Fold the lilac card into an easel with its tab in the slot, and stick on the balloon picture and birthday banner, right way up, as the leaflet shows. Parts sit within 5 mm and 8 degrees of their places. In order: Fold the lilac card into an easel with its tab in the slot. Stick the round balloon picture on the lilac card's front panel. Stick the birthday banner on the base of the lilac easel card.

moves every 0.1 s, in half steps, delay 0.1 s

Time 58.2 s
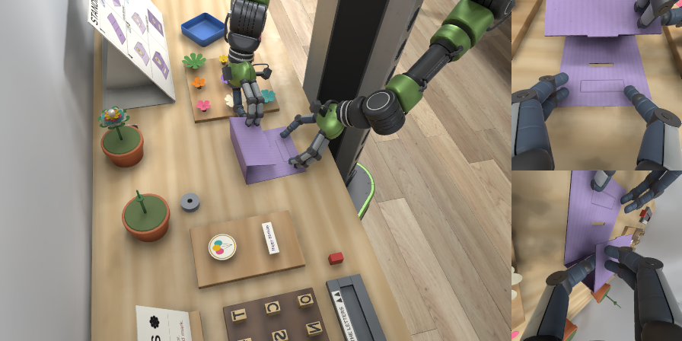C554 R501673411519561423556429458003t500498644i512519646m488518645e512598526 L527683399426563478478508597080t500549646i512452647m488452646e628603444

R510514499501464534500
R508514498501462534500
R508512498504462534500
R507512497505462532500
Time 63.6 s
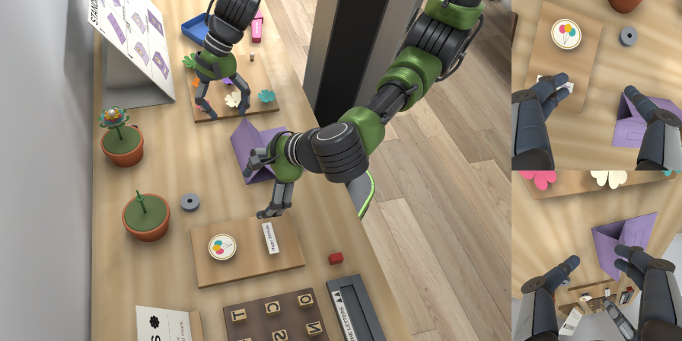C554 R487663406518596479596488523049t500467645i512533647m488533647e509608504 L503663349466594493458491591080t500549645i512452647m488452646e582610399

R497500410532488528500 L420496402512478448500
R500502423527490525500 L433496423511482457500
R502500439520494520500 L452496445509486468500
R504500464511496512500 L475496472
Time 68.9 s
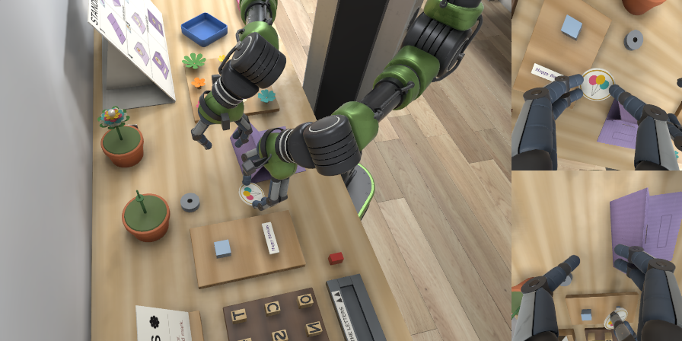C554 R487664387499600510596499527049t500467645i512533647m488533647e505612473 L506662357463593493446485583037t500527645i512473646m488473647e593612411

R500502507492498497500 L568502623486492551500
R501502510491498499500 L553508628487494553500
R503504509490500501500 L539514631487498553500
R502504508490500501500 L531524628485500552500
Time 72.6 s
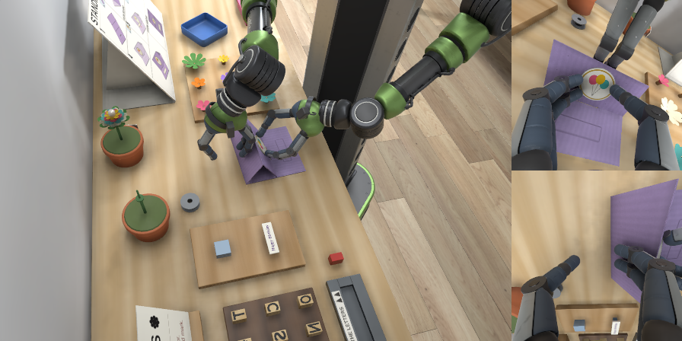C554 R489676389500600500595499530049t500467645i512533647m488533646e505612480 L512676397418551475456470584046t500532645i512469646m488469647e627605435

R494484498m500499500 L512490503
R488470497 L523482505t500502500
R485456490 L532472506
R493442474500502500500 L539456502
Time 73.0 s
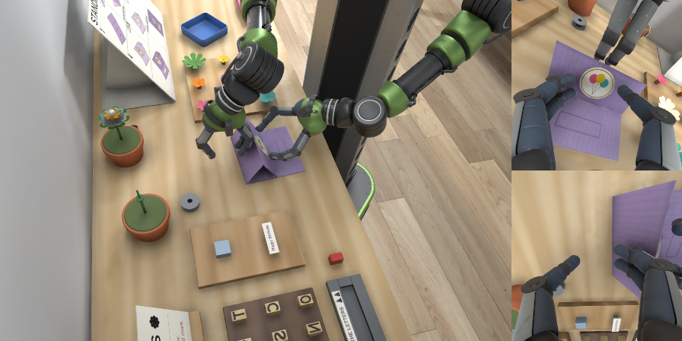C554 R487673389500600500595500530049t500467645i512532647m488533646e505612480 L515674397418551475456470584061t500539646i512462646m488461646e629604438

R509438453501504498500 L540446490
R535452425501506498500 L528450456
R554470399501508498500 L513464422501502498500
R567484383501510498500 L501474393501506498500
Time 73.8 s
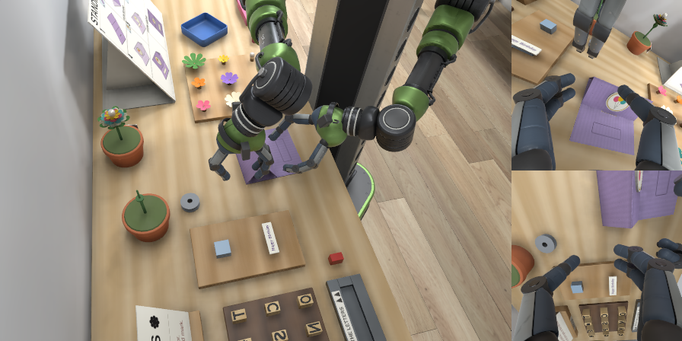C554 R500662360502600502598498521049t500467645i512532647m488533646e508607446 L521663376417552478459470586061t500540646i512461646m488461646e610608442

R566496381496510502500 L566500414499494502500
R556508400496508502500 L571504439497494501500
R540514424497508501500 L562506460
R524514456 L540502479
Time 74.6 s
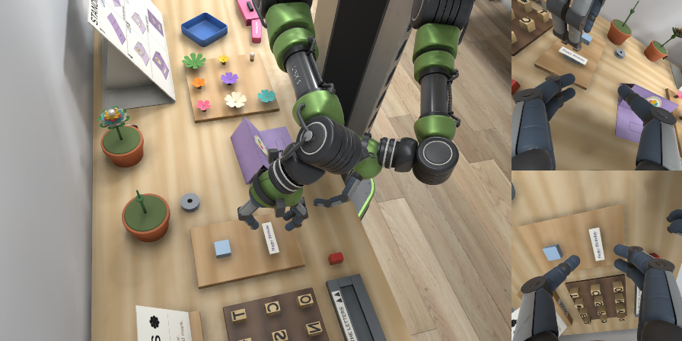C554 R513664337500600501599500513049t500467645i512532647m488533646e515595423 L534663359418551476456470585061t500540646i512461646m488461646e600610438

hold
hold
hold
R498498503
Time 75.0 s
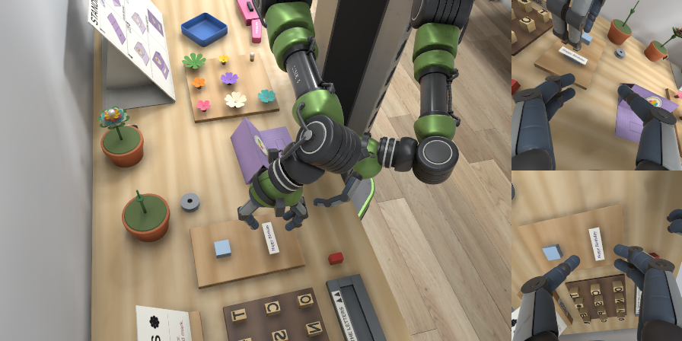C554 R513664337500600500599499513049t500467645i512532647m488533646e515595423 L534664359418551475456470584061t500540646i512461646m488461646e600610438

hold
hold
hold
R501516503500494500500t500504500i500496500m500496500
R502534501500488500500t500505500i500495500m500495500
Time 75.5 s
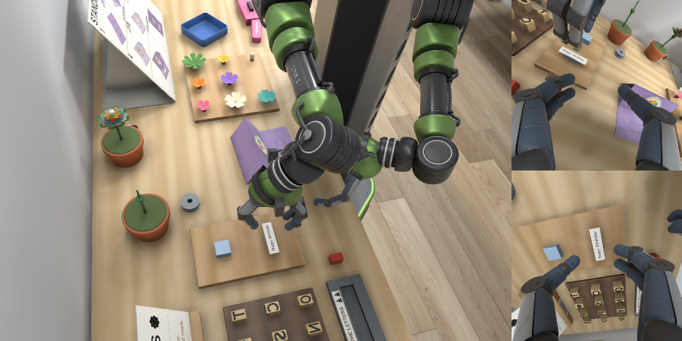C554 R513664337501600500599499514047t500467645i512532647m488532646e515595424 L534663359418551475456470584061t500540646i512461646m488461646e600610438

R504552501500484500500t500505500i500495500
R504556498499484502500t500505500i500495500m500495500
R503548499t500505500i500495500m500495500
R502536501t500505500i500495500m500495500
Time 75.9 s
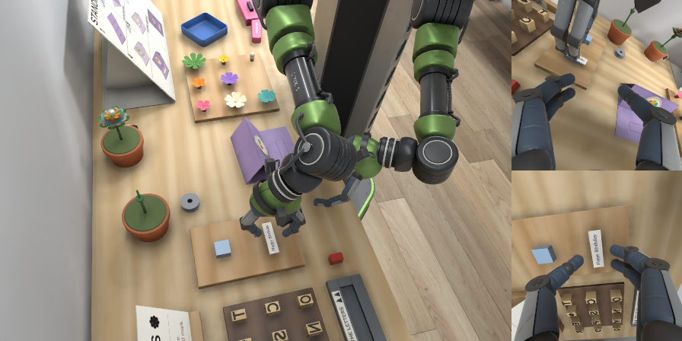C554 R513673336500600500598500522035t500474645i512525647m488526646e515594422 L534664359418551475456470584061t500540646i512461646m488461646e600610438

R501524503t500505500i500495500m500495500
Rt500505500i500495500m500496500
R499506504t500505500i500495500m500496500
Rt500505500i500495500m500496500
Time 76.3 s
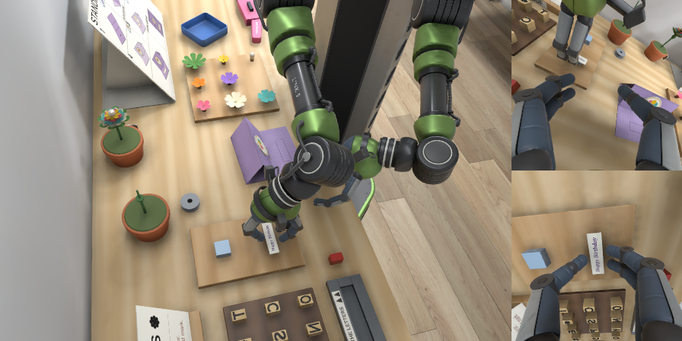C554 R513676337500600500597500523024t500479645i512520647m488521646e515593421 L534664359418551475456470584061t500540646i512461646m488461646e600610438

Rt500505500i500495500m500496500
R499498502t500505500i500495500m500496500
Rt500505500i500495500m500496500
Rt500505500i500495500m500496500
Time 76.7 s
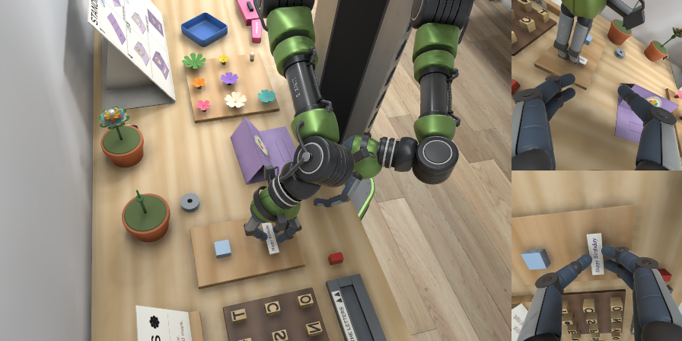C554 R513676337500600500597500523012t500486645i512514647m488516646e515593421 L534664359418551475456470584061t500540646i512461646m488461646e600610438

Rt500505500i500495500m500496500
Rt500505500i500495500m500495500
Rt500505500i500495500m500495500
Rt500501500i500499499m500495500
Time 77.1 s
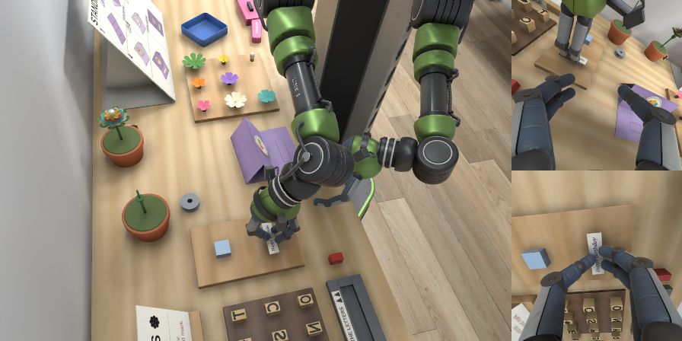C554 R513676337500600500597500523004t500490646i512511648m488511647e515593421 L534663359418551475456470584061t500540646i512461646m488461646e600610438

Rt500500499m500498500
Rt500505498i500495498m500498499
Rt500508497i500493498m500495498
Rt500510496i500491497m500494497
R499496502
R499490502
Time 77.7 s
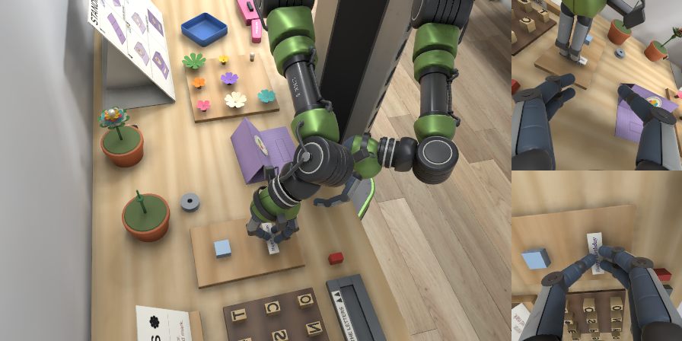C554 R513676337500600500597500523003t500490646i512511647m488511647e515593421 L534664359418551475456470584061t500540646i512461646m488461646e600610438

R498476499
R498456499
R498438506 L501500503
R503422521502500501500
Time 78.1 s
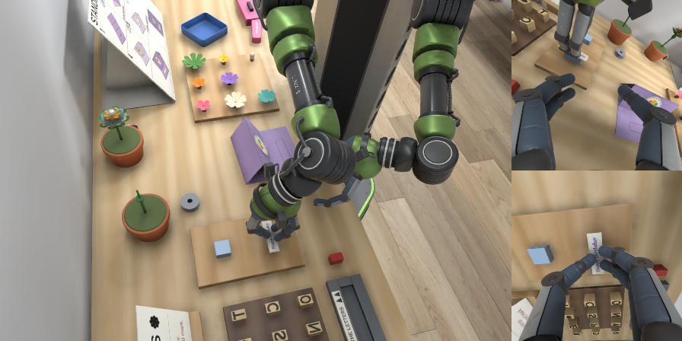C554 R513670336500600500597500523003t500490646i512511647m488511647e515594423 L534664359418551475456470584061t500540646i512461646m488461646e600610438

R511420553504500501500
R520428587506498502500
R522442617508500503500
R519452635
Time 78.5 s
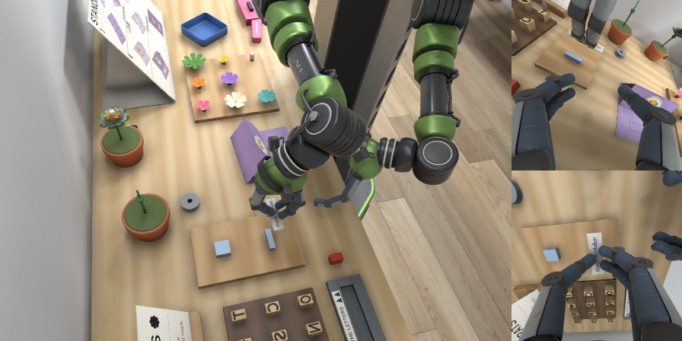C554 R515659347499600502597501523003t500490646i512511647m488511647e514601434 L535664359418551475456470584061t500540646i512461646m488461646e600610438

R513464645503502502500
R508478649
R505494649
R509508647502498501500
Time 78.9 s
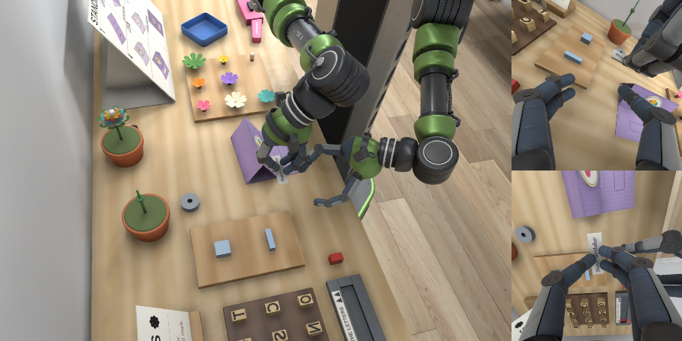C554 R517654367498600503597501523003t500490646i512511647m488511647e513608449 L535664359418551475456470584061t500540646i512461646m488461646e600610438

R517528642500496500500
R523546637498492499500
R527556620497492498500
R523554596496492495500
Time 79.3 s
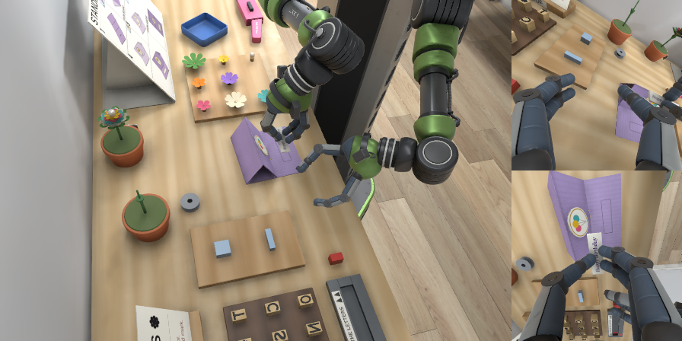C554 R520660392498600502597501526003t500490646i512511647m488511647e506612475 L534664359418551475456470584061t500540646i512461646m488461646e600610438

R517540566496494495500
R509522537
hold
hold
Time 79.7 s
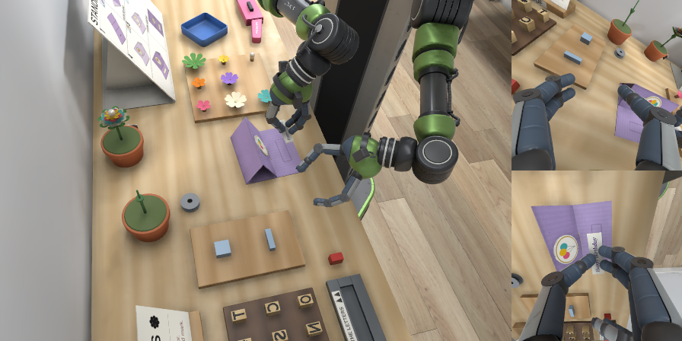C554 R523665401500600500596500528003t500490646i512511647m488511647e502612483 L534664360418551475456470584061t500540646i512461646m488461646e600610438

hold
hold
hold
R502518501
R503538499
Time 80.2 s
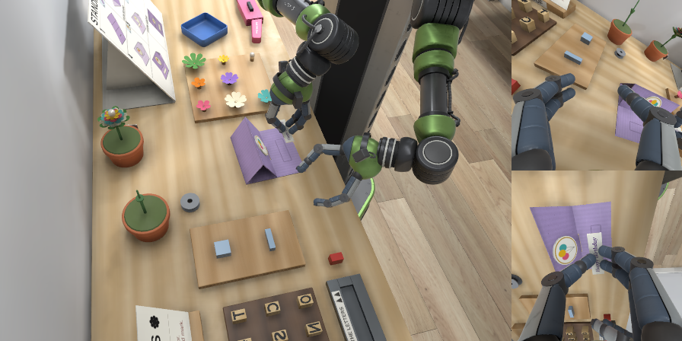C554 R523665401500600500596500528003t500490646i512511647m488511647e502612483 L534664359418551475456470584061t500540646i512461646m488461646e600610438

R503558499
R503566499
R503566499
R502560501
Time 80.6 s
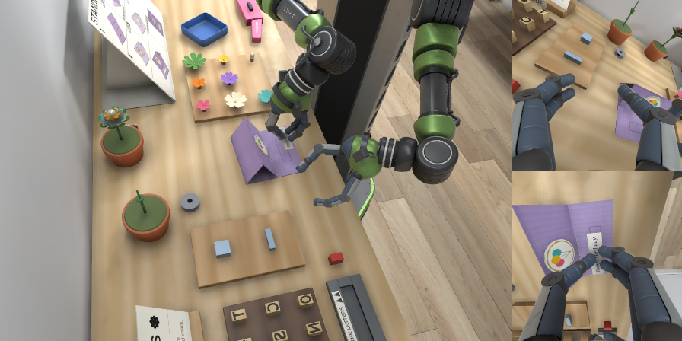C554 R523674400500600500596500528003t500490646i512511647m488511647e502612482 L534664359418552475456470584061t500540646i512461646m488461646e600610438

R502546501
R501532503
R501520503
R501514503
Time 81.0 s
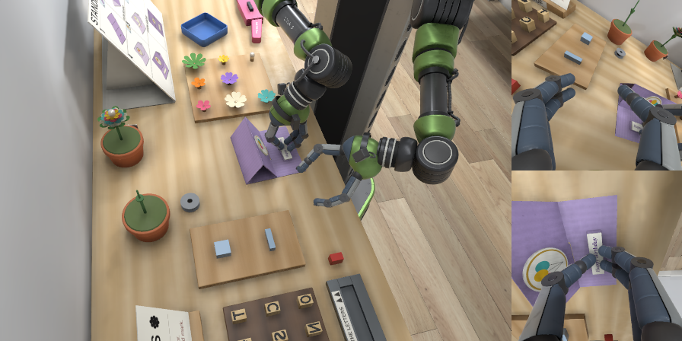C554 R523682400500600500596500528003t500490646i512511647m488511647e503612481 L534664359418552475456470584061t500540646i512461646m488461646e600610438

R500510500
R500510500
hold
hold
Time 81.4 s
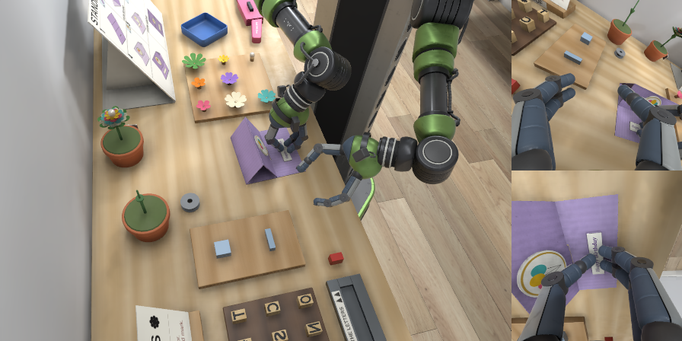C554 R523683400500600500596500528003t500490646i512511647m488511647e503612481 L534664360418551475456470584061t500540646i512461646m488461646e600610438

hold
R499502502t500507496i500493497m500496498
R499494502t500495499i500504499m500505499
Rt500482500i500516500m500516500
R499492502t500480501i500517500m500520501
R502490501t500483500i500517500
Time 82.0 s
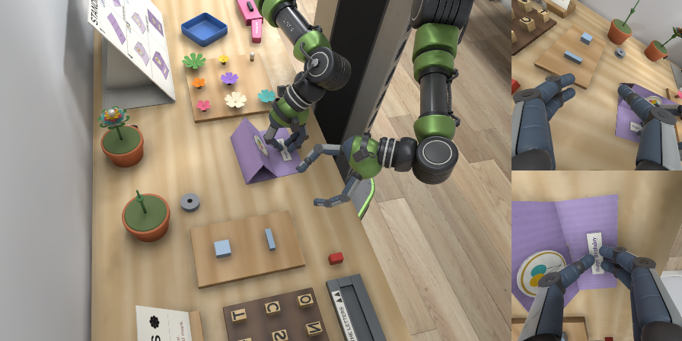C554 R523682400500600500596500528013t500485645i512515646m488516646e503612481 L534664359418552475456470584061t500540646i512461646m488461646e600610438

R500486500t500491500m500508500
R500474500i500505500
R498462499
R499446502
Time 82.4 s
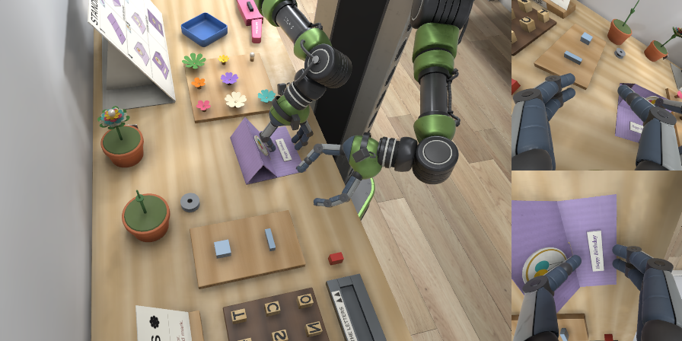C554 R523679400500600500596500528045t500468646i512531646m488531647e503612482 L534664359418551475456470584061t500540646i512461646m488461646e600610438

R499432502
R501416503
R502408504
R502416504
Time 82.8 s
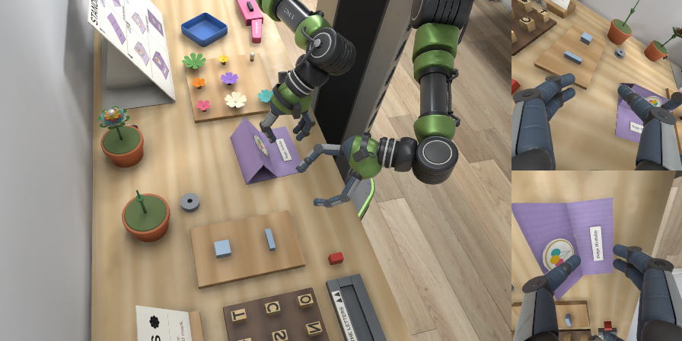C554 R523670400500600500596500528046t500468646i512531647m488531647e502612482 L534664359418551475456470584061t500540646i512461646m488461646e600610438

R502434504
R501460503
R501480503
hold
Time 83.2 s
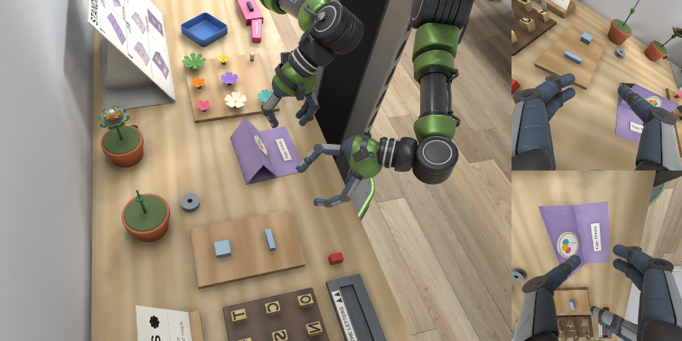C554 R523658400500600500596500528046t500468646i512531647m488531647e502612482 L534664359418551475456470584061t500540646i512461646m488461646e600610438

hold
hold
hold
hold
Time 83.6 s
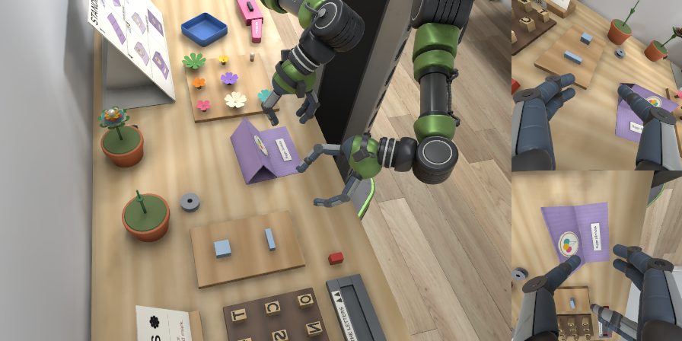C554 R523658400500600500596500528046t500468646i512531647m488531647e502612482 L534664359418551475456470584061t500540646i512461646m488461646e600610438

R502500501
hold
hold
hold
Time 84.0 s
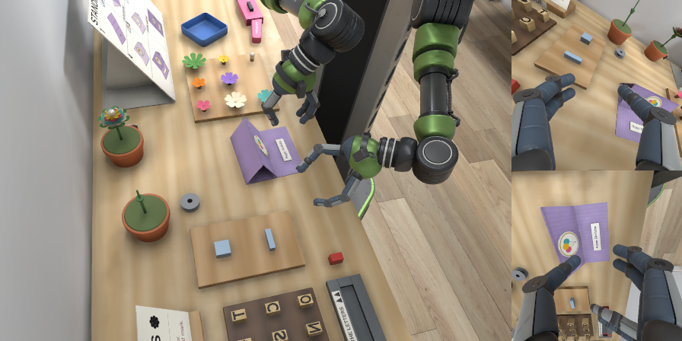C554 R523658400500600500596500528046t500468646i512531647m488531647e502612482 L534664359418551475456470584061t500540646i512461646m488461646e600610438

hold
hold
hold
hold
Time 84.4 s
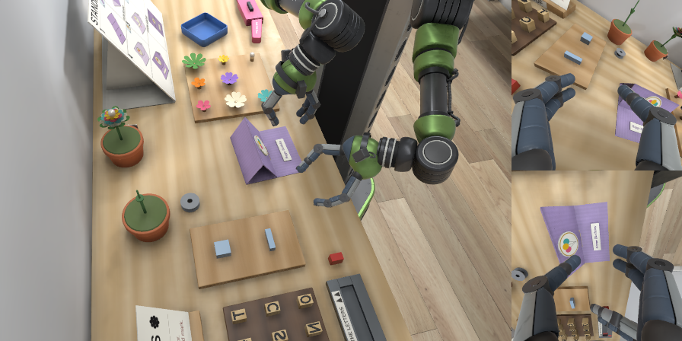C554 R523658400500600500596500528046t500468646i512531647m488531647e502612482 L534664359418551475456470584061t500540646i512461646m488461646e600610438

done
